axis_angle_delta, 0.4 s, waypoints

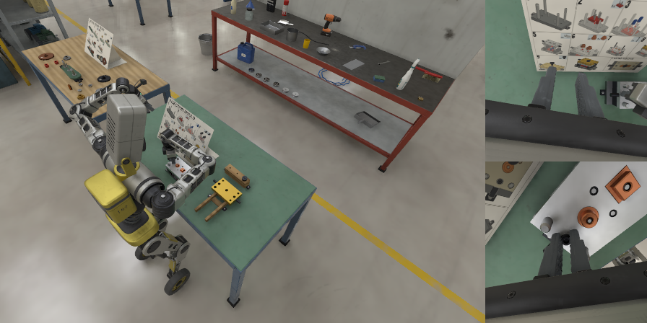R 327 123 943, 0 0 -100, -56 -83 0, 12. L 389 358 1170, 49 -10 -87, -21 -98 0, 28. Base. Camera -158 -758 2108, 51 39 -77, 67 -74 7

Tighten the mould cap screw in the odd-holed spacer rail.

right position: -0.1 0.0 0.0; rotation: 0.00 0.01 -1.00 34.4; gripper: 2.7
left position: 0.0 0.0 0.0
base: 0.0 0.0 0.0
